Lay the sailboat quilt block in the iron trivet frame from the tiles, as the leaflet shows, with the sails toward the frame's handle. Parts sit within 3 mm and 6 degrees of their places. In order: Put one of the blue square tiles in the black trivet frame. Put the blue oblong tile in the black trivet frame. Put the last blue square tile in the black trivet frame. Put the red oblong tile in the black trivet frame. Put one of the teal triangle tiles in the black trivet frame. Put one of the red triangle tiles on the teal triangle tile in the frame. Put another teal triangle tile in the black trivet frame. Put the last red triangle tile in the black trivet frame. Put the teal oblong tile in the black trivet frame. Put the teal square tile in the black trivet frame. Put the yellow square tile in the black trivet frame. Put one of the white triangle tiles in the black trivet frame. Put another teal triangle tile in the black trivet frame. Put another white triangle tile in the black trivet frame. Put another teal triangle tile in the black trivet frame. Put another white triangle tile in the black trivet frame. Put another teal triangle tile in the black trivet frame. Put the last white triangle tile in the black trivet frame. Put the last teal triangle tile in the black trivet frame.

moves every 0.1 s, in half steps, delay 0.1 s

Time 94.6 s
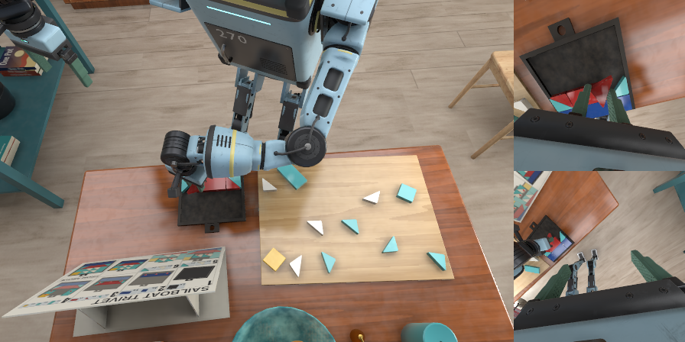C563 R386628381500600500409500540110e359598449 L446712349501600500412501548030e522659351

L481522508500526502500
L491522505500516500500
L498518502
L500510500
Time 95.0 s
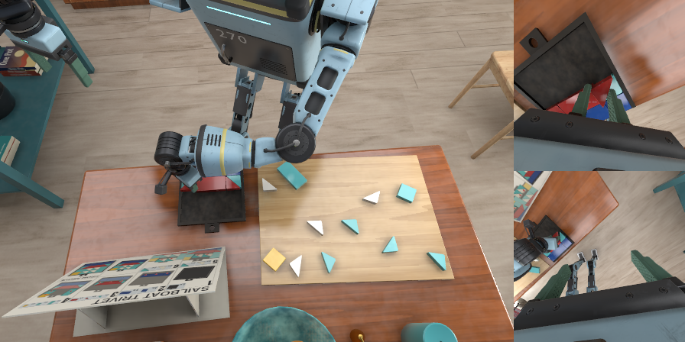C563 R387628381500600500409500540110e359598449 L441717351500600500424500565030e518659353

L500504500
hold
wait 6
L500502500
L500504500
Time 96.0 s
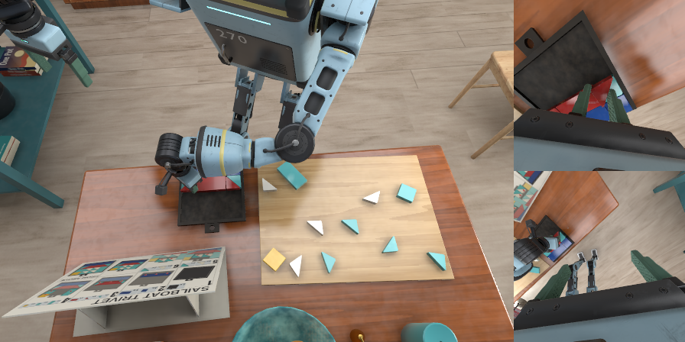C563 R386628381500600500409500540110e359598449 L441718351500600500424500565030e518660354

L500508500
L500510500
L500510500
L500508502
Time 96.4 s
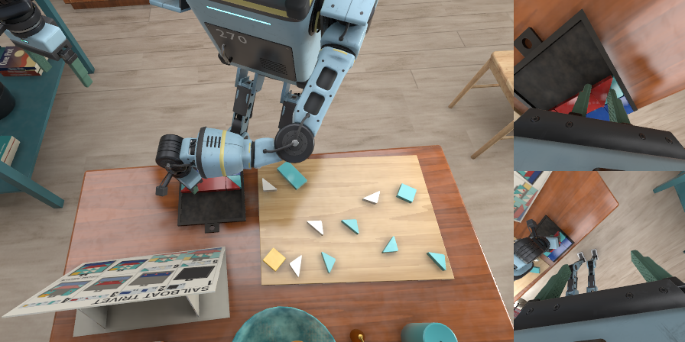C563 R386628381500600500409500540110e359598449 L441720351500600500424500565030e518660354

L502508504
L502506504
L502504502
L500502502
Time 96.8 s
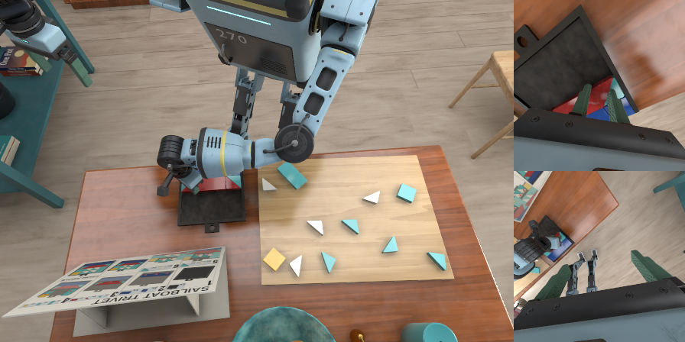C563 R386628381500600500409500540110e359598449 L441721351500600500424500565030e518661355

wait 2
L500500500
hold
L500500500500500500529
hold
